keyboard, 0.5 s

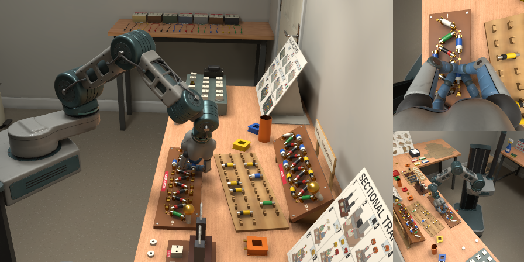R 2 747 1303, -12 86 50, 62 46 -64, 11, tips 0 -11 151, 7 0 150, 0 19 156, -20 0 156. Base. Camera 794, 1 44 90, 100 -1 0

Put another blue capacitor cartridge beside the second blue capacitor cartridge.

> f9 e1 x11
